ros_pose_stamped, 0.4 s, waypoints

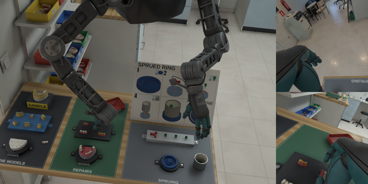R 173 -377 928, -18 -26 -95, -81 59 -1, 23, tips 16 20 106, 17 73 108, 6 44 74, -10 40 66. L 561 -128 1164, -1 -5 -100, -99 11 0, 96, tips 15 12 123, 21 -106 124, 4 -106 125, -13 -107 122. Camera 1199 -797 2053, -65 41 -63, 49 87 6
right_pose: {position: {x: 0.1733, y: -0.3765, z: 0.9281}, orientation: {x: 0.445, y: -0.881, z: 0.076, w: 0.141}}
right_gripper: {position: 0.0232}
right_thumb: {thumb_x: 0.0164, thumb_y: 0.0203, thumb_z: 0.1065}
right_index: {index_x: 0.0167, index_y: 0.0735, index_z: 0.1076}
right_middle: {middle_x: 0.0063, middle_y: 0.0436, middle_z: 0.0738}
right_ring: {ring_x: -0.0097, ring_y: 0.0403, ring_z: 0.0661}
left_pose: {position: {x: 0.5613, y: -0.1280, z: 1.1641}, orientation: {x: 0.668, y: -0.744, z: 0.018, w: 0.021}}
left_gripper: {position: 0.0960}
left_thumb: {thumb_x: 0.0151, thumb_y: 0.0120, thumb_z: 0.1231}
left_index: {index_x: 0.0211, index_y: -0.1056, index_z: 0.1242}
left_middle: {middle_x: 0.0040, middle_y: -0.1062, middle_z: 0.1253}
left_ring: {ring_x: -0.0126, ring_y: -0.1069, ring_z: 0.1215}

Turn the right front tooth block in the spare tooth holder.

right_pose: {position: {x: 0.1743, y: -0.3745, z: 0.9185}, orientation: {x: 0.450, y: -0.879, z: 0.073, w: 0.139}}
right_gripper: {position: 0.0201}
right_thumb: {thumb_x: 0.0164, thumb_y: 0.0233, thumb_z: 0.1060}
right_index: {index_x: 0.0167, index_y: 0.0715, index_z: 0.1071}
right_middle: {middle_x: 0.0063, middle_y: 0.0437, middle_z: 0.0734}
right_ring: {ring_x: -0.0097, ring_y: 0.0404, ring_z: 0.0655}
left_pose: {position: {x: 0.5613, y: -0.1283, z: 1.1642}, orientation: {x: 0.668, y: -0.743, z: 0.018, w: 0.021}}
